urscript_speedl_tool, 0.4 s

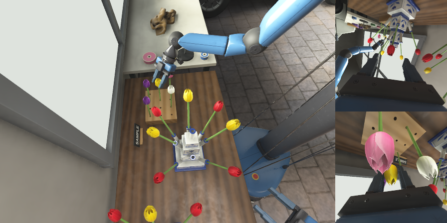R -95 674 544, -45 80 -40, 69 3 -72, 40. L 272 624 9, -64 15 75, -76 4 -65, 67. Base. Camera 1618, -6 87 48, 100 7 0

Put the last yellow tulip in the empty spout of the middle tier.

speedl(in_tool([0.010, -0.001, 0.012, -0.01, 0.00, 0.00]), a=5) # right
rq_move(163) # right
speedl(in_tool([0.000, 0.000, 0.000, 0.00, 0.00, 0.00]), a=5) # left
rq_move(72) # left
set_base([0.000, 0.000, 0.000])
